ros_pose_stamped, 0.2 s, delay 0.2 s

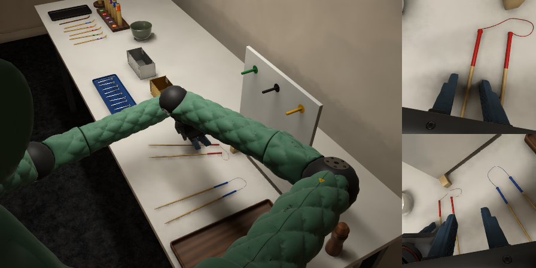R 845 69 177, 41 -29 -86, -79 -59 -18, 36. L 965 163 15, 18 -31 -93, -87 -49 0, 33. Camera -23 -352 1044, 67 34 -66, 46 -89 2
right_pose: {position: {x: 0.8448, y: 0.0693, z: 0.1770}, orientation: {x: 0.852, y: -0.454, z: 0.258, w: 0.035}}
right_gripper: {position: 0.0360}
left_pose: {position: {x: 0.9649, y: 0.1628, z: 0.0149}, orientation: {x: 0.847, y: -0.498, z: 0.161, w: 0.091}}
left_gripper: {position: 0.0330}

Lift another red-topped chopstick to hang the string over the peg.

left_pose: {position: {x: 0.9649, y: 0.1627, z: 0.0149}, orientation: {x: 0.847, y: -0.498, z: 0.161, w: 0.092}}
left_gripper: {position: 0.0001}
